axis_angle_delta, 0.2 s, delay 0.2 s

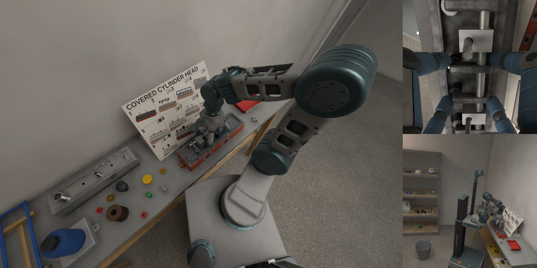R 371 46 97, 1 1 -100, 97 -24 1, 76, tips 0 -47 157, 49 0 157, 0 48 157, -47 0 157. Base. Head -10 58. Camera 7 151 697, 52 -9 -85, -17 -99 0

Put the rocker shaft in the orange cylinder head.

position: -0.1 0.0 -0.2; rotation: 0.02 0.69 0.72 0.1; gripper: 10.1; thumb: 0.0 -1.3 0.1; index: 1.1 0.0 0.0; middle: 0.0 1.1 0.0; ring: -1.3 0.0 0.0
base: 0.0 0.0 0.0
